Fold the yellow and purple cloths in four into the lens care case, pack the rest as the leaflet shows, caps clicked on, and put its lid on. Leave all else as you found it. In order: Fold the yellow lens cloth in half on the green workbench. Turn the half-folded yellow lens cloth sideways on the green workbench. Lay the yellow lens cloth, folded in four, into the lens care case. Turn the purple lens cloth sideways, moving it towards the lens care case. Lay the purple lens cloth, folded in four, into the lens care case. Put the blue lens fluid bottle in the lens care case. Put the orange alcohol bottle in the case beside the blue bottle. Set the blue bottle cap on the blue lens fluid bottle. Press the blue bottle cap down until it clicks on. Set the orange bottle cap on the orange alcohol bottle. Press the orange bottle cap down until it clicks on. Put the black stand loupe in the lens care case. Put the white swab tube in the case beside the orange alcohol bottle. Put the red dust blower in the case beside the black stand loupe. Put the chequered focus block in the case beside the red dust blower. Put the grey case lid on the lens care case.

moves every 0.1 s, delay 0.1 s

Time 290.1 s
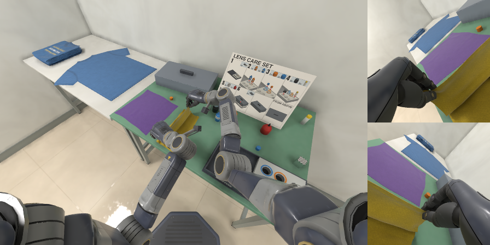C553 R508644390470593524428462558000t514544625i522552626m504552627r488549621l472550609e538614290 L474644342476592530557538428000t515461625i522448626m504451626r488451621l473451610e461633244 E500552

R511510494503500503500 L508512492503499502500
R510511494503500503500 L508512493502500502500
R510511495503500503500 L508511493502500502500
R510511494503500503500 L508512492503500502500
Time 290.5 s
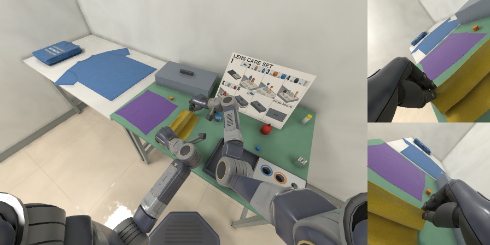C553 R512649388466590527430456556000t514544625i522552626m504552627r488549621l472550609e539618286 L478649339473590534556543429000t515461625i522448626m504451626r488451621l473451610e459634243 E500552

R510510494503501503500 L508512492503500502500
R511510494502501503500 L508511492503500502500
R511510494503500503500 L508511492503499502500
R510510493503500503500 L508512492502499502500
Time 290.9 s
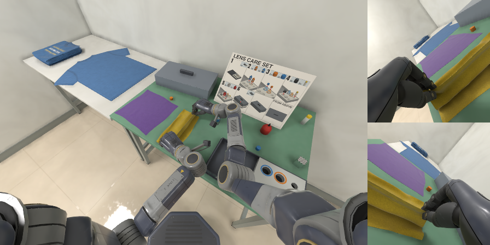C553 R516654385462587531432451555000t514544625i522552626m504552627r488549621l472550609e541620283 L482653337470587539554549432000t515461625i522448626m504451626r488451621l473451610e458634242 E500552

R509509494502500503500 L508511492502500502500
R508508495502500502500 L506509493502500502500
R507506496502501502500 L504507494502500501500
R505504497 L503505495
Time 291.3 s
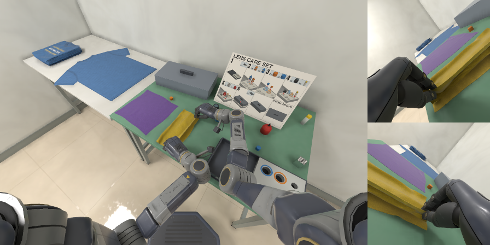C553 R519658382458584534434446553000t514544625i522552626m504552627r488549621l472550609e542622280 L486658334467584542552554434000t515461625i522448626m504451626r488451621l473451610e458634242 E500552

R503501499501500500500 L501503497500500500500
R501499500
hold
hold
R502499499501500501500 L500501497500499500500
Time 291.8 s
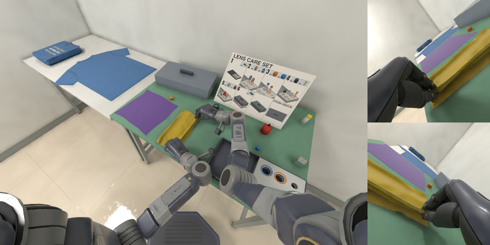C553 R520659382458584534434446552000t514544625i522552626m504552627r488549621l472550609e543623280 L486658334466584543552554434000t515461625i522448626m504451626r488451621l473451610e458634242 E500552

R504499498 L501502496501499501500
R505500497501501502500 L503502495502500501500
R506500496502501502500 L504502494502500501500
R506500496502501502500 L503502495501500502500
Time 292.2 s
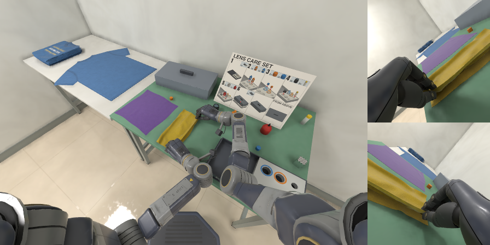C553 R521659381456583535435444552000t514544625i522552626m504552627r488549621l472550609e543623279 L487659333465583545552556436000t515461625i522448626m504451626r488451621l473451610e458634242 E500552

R505499498 L502502496501500501500
R503499499501500501500 L501501497
hold
hold
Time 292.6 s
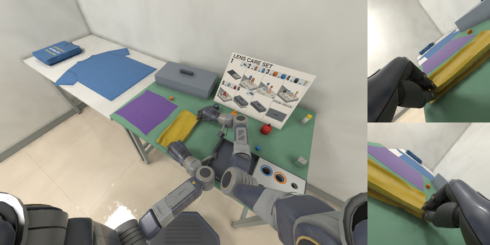C553 R522660380454581537437441551000t514544625i522552626m504552627r488549621l472550609e543624278 L489659332464581546550559437000t515461625i522448626m504451626r488451621l473451610e459634242 E500552

R500498500
Rr500501500
Rt502510496i498493497m500496497r500502501l500502501 L499500498t501487495i498508497m500501498r500498500l499497500
R501497500t501503498i499498498m500499498r500503501l500504501 Lt501494498i499502499m500498499r500496501l499495500
Rt501491500i499510501m500507499r500509501l500510500 L499499498t500505499i499495499m500490500r500490501l499488500
R501497499t502495500i500502499m500502499r499504500l500505500 L499499498499499500500t501500499i500497499m500495500r500495501l500494500
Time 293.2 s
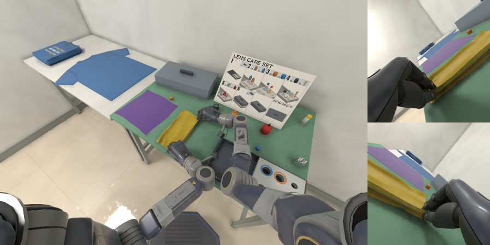C553 R523659380454581537437441551000t514544625i521552626m504552626r488551621l472551610e543624278 L489659332464581546550559437000t514461625i521448626m504450625r488449621l472449609e459634242 E500552

Rt501488500i499508499m500510500r500508500l500509500 L500499498t501508499i499490498m500489500r500492500l500490500
R500498498t500496500i500501499m500503500r500503500l501504500 Lt500503500i500494500m500497500r500497500l501496500
Rt500492500i500508500m500508500r500509500l501508500 L500498498t500508500i500491500m500492500r500492500l500493500
R500498498t500497500i500503500m500503500r500504500l500505500 L500498498m500496500l500495500
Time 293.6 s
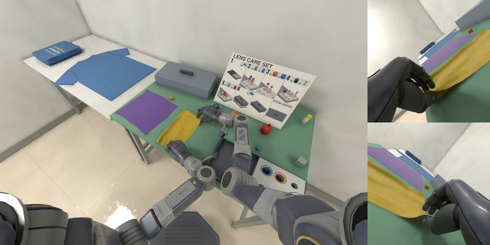C553 R523658380454581537437441551012t515534625i521560625m504560625r488560621l472561609e544624278 L489659331463581545551558437011t515466624i521440625m504440625r488440622l472438610e459634242 E500552

Rt500493500i500507500m500507500r500507500l500508500 Lt500507500i500493500m500493500r500493500l500493500
R500498498t500497500i500503500m500503500r500503500l500503500 L501499499t500504500i500496500m500497500
Rt500494500i500506500m500506500r500506500l500506500 L501498499t500506500i500495500m500495500r500495500l500494500
R500498499t500497500i500503500m500503500r500503500l500503500 L500498498m500496500r500496500
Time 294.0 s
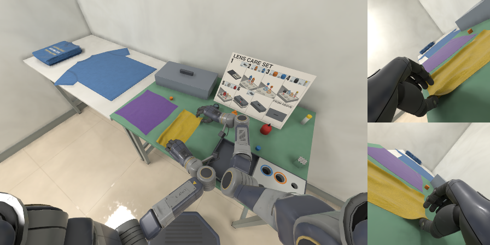C553 R523658380454581537437441551023t515528625i521566625m504566625r488566621l473568610e544624278 L489659331463581545551558436024t515473624i521433625m504433625r488433622l472431610e459634242 E500552

R500498499t500494500i500506500m500506500r500506500l500506500 L500498498t500506500i500495500m500495500r500495500l500495500
R500497498t500497500i500503500m500503500r500503500l500503500 Lm500496500r500496500l500496500
Rt500494500i500506500m500506500r500506500l500506500 L500498499t500505500i500495500m500495500r500495500l500495500
L501498499
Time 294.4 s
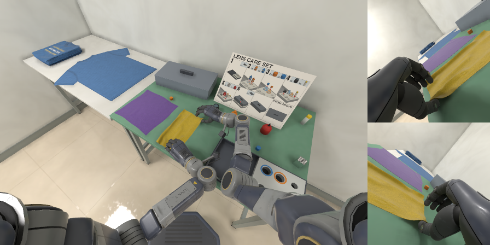C553 R524657380454581537437441551033t515523625i521571625m504571625r488572621l472573610e544624278 L490658330463581545551558436035t515478624i521428625m504428625r488428622l472426610e459634242 E500552

R500499499
hold
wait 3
R499499499
R498499499 L498500498
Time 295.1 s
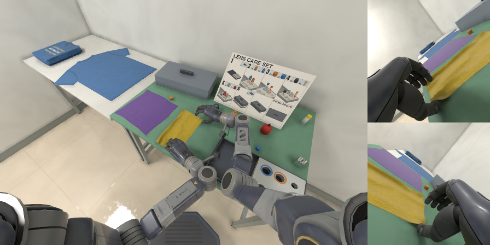C553 R524657380454581537437441551041t515519624i521575625m504576625r488576622l472578610e544624278 L490658330463581545551558436041t515481624i521425625m504425625r488424622l472422610e459634242 E500552

hold
hold
hold
R500494497t500498500i500502500m500501500r500502500l500502500 L501494499t500502500i500498500m500498500r500498500l500498500
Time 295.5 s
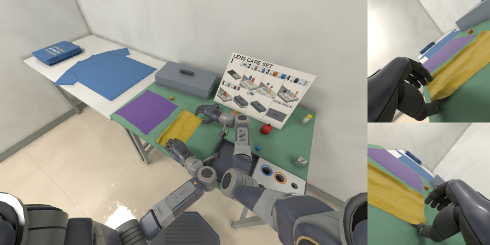C553 R523657380454581537437441551041t515519624i521575625m504576625r488576622l472578610e543624278 L490658330463581545551558436041t515481624i521425625m504425625r488424622l472422610e459634242 E500552

R500488494t500496500i500503500m500503500r500503500l500504500e495502496 L502488498500501500500t500505500i500495500m500496500r500496500l500496500
R499484492500500499500t500495500i500505500m500504500r500505500l500505500 L503483497501502501500m500495500r500495500l500495500e502500497
R499482490i500503500r500503500l500503500 L502481496501503501500t500504500
R499482489501502500500t500496500i500504500m500504500r500504500l500503500 L500481497501506500500t500503500i500497500m500497500r500497500l500497500
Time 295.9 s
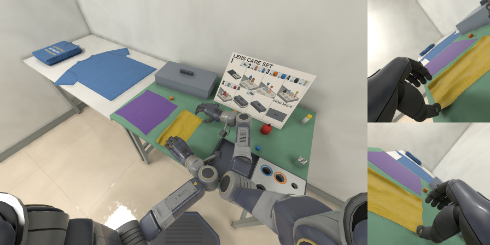C553 R523652377455581537437442551049t515515625i521579625m504579625r488580622l472582610e542625276 L491652330464581546549559436050t515485624i521421625m504421625r488420622l472418610e459634241 E500552

R497484488501504501500t500497500l500503500 L496483499501510500500t500504500i500496500m500497500r500496500l500497500
R496485488501504501500t500496500i500503500m500503500r500503500l500503500 L493485500501512500500m500497500
R496485489500504500500i500503500m500503500r500503500l500503500 L491486501501513500500t500503500i500497500m500497500r500497500l501497500
R496486488500505500500t500497500i500503500m500503500r500503500 L489487502501513500500t500503500m500497500r500498500
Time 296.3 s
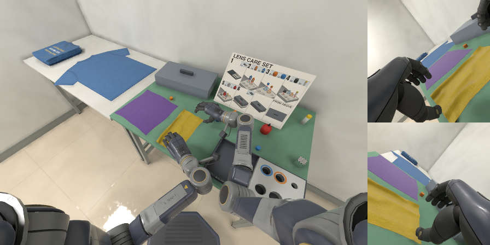C553 R522645372456580540440440553056t515511625i521582625m504582625r487583622l472586610e541628269 L489645330472580552539560430057t515489624i521417625m504417625r488416622l472415610e452635240 E500552

R496488488501505501500t500497500i500503500m500503500r500503500l500503500 L487488502501513500500t500503500i500497500m500497500r500497500l500497500
R496489488501505501500t500497500i500503500m501503500r500503500 L486488501501513500500t501503500
R496489487501505501500t500496500i500503500m501503500r500503500l501503499 L487489501501513500500t501503500i500497500m500497500r500497500l500498499
R495490486501505500500i500503500m500503500r500503500 L487490502501513501500i500497500l500498499
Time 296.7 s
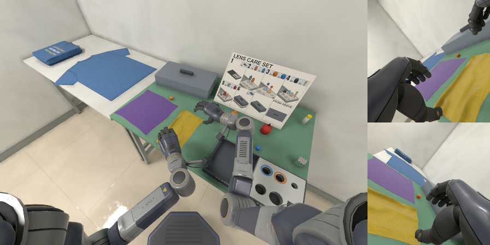C553 R521639367459580545445439558064t514507625i521586625m504586625r487587622l472589609e541632259 L484639332484580558521560423064t515493624i521414625m504414625r488413622l472411609e435634236 E500552

R496491486500505500500t501496500i500503500m500504500r500503500l500503499 L487491501501513501500t500503500m500497500r500497500l500497499
R496492486500504501500 L489493500501513500500t500503500i500497500
R496494485501504501500t500497500i500503500m500503500r500503500l500503499 L491493499501513500500t500503500m500497500r500497500
R496495484501505500500t500498500 L493494497501512500500t500503500i500497500m500497500r500497500l500498499e474490494
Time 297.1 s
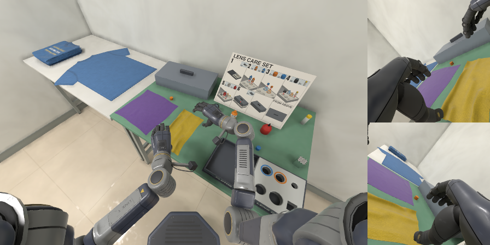C553 R519636362462579548450439561071t515504625i521589625m504590625r487590622l472592608e543633252 L480636332494579561507561421070t515496624i521411625m504411625r488410622l472408608e426632232 E500552

R497496482501506500500t500497500i500504500m500503500r500504500l500502499 L495495496501511500500t500503500
R498496480501506501500 L497496496501510500500t500503500i500497500m500497500r500497500l500497499
R500496478501506501500t500497500i500503500m500503500r500503500l500503499 L497496495501509499500t500503500
R501497476501507500500r500502500 L496497495501509500500t500503500i500497500m500497500r500497500l500498499
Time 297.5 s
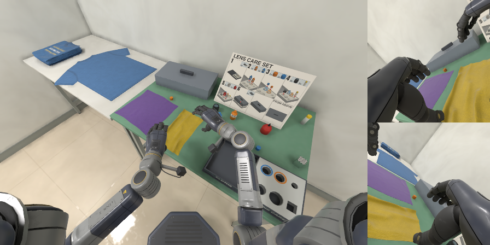C553 R518634353466578552457438565078t515501625i521593625m504593625r487594622l473593608e550635238 L478634331506578562493562422077t515499624i521407625m504407625r488406622l472405607e413626229 E500552

R501497474501507500500t500497500i500503500m500503500r500503500l499505498 L496497496501509500500i500497500m500497500l500498499
R502497472501506501500 L497497495501509500500t500503500i500497500r500497500
R503498472501506501500t500497500i500503500m500503500r500503500l500503499 L497497495501509500500i500497500m500497500r500497500l500496498
R504499472501506500500 L497498496501509499500t500502500l500496498
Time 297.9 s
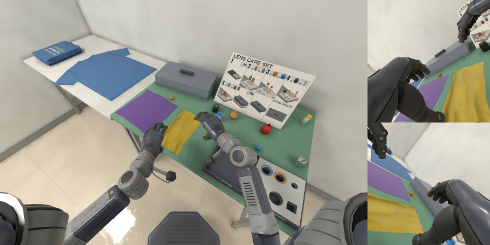C553 R519633341471577557464436568084t515497625i521597625m504596625r487597622l472597606e560632223 L477633329514577562482563425084t515503624i521404625m504404625r487403622l473405607e405621227 E500552

R504499474501505500500t500498500i500502500m500502500r500502500 L497499496501508499500t500502500i500498500m500497500r500498500l500496498
R502499479500504501500 L497499496501506500500
R501499484500503501500m500501500 L499499497501505500500
R501499491
